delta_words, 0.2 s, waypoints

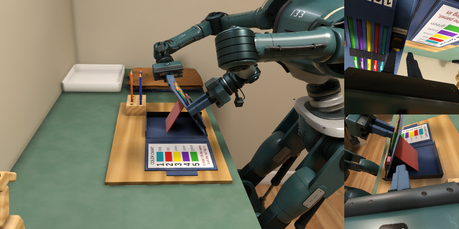R 18 427 1152, 25 44 -86, -97 10 -23, 0. L 78 431 981, -79 61 -5, 6 0 -100, 24. Base. Camera 545, 1 42 91, 100 -3 0

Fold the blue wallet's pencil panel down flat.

R right 0 L right 3 up 4 away 1 tipaway 0 open 4 B500500500
